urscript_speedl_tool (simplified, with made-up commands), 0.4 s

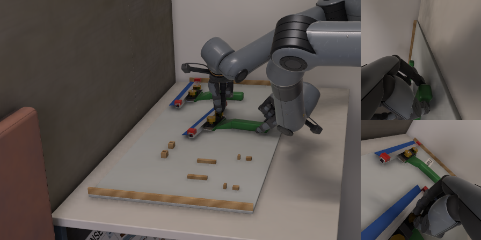R 83 596 1642, 1 100 4, 18 -4 98, 1, tips 14 37 123, 24 54 123, 6 53 122, -13 40 60. L 198 625 1553, -62 72 32, -28 19 -94, 10, tips 14 -28 123, 25 -64 125, 6 -45 63, -14 -43 56. Camera 650, -2 36 93, 100 5 0

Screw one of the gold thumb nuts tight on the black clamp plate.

right: speedl(in_tool([0.002, 0.001, -0.017, 0.00, 0.07, -1.47]), a=5)
right: rq_move(241)
right: set_thumb([-0.001, -0.019, 0.005])
right: set_index([0.000, 0.012, 0.003])
right: set_middle([0.000, 0.007, 0.003])
right: set_ring([0.000, 0.000, 0.012])
left: speedl(in_tool([0.000, 0.000, 0.000, 0.00, 0.00, 0.00]), a=5)
left: rq_move(255)
left: set_thumb([0.000, 0.000, 0.000])
left: set_index([0.000, 0.000, 0.000])
left: set_middle([0.000, 0.000, 0.000])
left: set_ring([0.000, 0.000, 0.000])
